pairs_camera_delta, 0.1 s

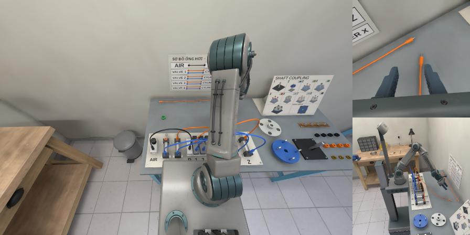R 391 -148 829, 25 3 97, 91 34 -24, 44. Base. Head 0 54. Camera 759, 0 -58 -81

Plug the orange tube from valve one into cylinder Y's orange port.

position x=+30 y=-7 z=+31 rotation rx=+6.2 ry=+7.0 rz=+4.2 | base forward=+0 left=+0 turn_left=+0.0
